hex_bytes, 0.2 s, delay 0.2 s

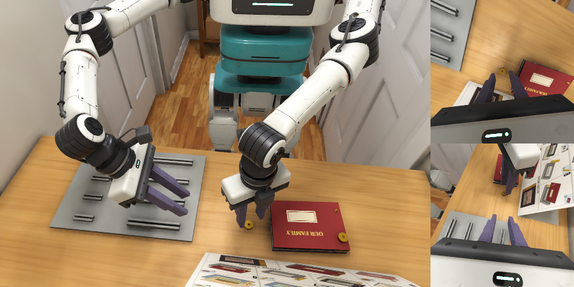R -84 576 324, 58 82 -3, -4 0 -100, 34. L 71 633 316, 0 100 0, 91 0 41, 40. Base. Camera 686, -1 76 65, 100 2 0

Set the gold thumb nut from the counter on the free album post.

800800800800800800BCE8048078B7800800800B0B800800800
